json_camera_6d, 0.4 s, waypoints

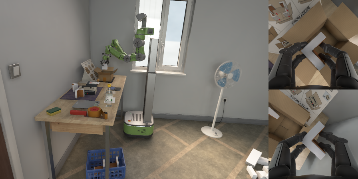R -415 -498 2407, -53 78 34, -48 -60 64, 32, tips 19 -24 146, 18 24 146, -18 24 146, -18 -24 146. L -425 -351 2234, -34 75 57, 72 -18 67, 30, tips 18 24 146, 18 -23 146, -18 -23 146, -18 24 146. Base. Camera 657, 6 -94 -33
{"right": {"position": [-0.415, -0.498, 2.407], "rotation": [-0.703, -0.177, -0.688, -0.478, -0.599, 0.643], "gripper": 0.032, "thumb": [0.019, -0.024, 0.146], "index": [0.018, 0.024, 0.146], "middle": [-0.018, 0.024, 0.146], "ring": [-0.018, -0.024, 0.146]}, "left": {"position": [-0.425, -0.351, 2.234], "rotation": [-0.600, -0.637, 0.485, 0.725, -0.176, 0.666], "gripper": 0.030, "thumb": [0.018, 0.024, 0.146], "index": [0.018, -0.023, 0.146], "middle": [-0.018, -0.023, 0.146], "ring": [-0.018, 0.024, 0.146]}, "base": [0.000, 0.000, 0.000]}

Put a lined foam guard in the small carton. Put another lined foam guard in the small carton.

{"right": {"position": [-0.416, -0.497, 2.408], "rotation": [-0.705, -0.176, -0.687, -0.479, -0.596, 0.644], "gripper": 0.017, "thumb": [0.018, -0.017, 0.144], "index": [0.019, 0.012, 0.143], "middle": [-0.017, 0.012, 0.143], "ring": [-0.017, -0.012, 0.142]}, "left": {"position": [-0.444, -0.270, 2.273], "rotation": [-0.600, -0.638, 0.483, 0.723, -0.175, 0.668], "gripper": 0.015, "thumb": [0.018, 0.015, 0.144], "index": [0.017, -0.010, 0.142], "middle": [-0.018, -0.011, 0.143], "ring": [-0.019, 0.012, 0.143]}, "base": [0.000, 0.000, 0.000]}
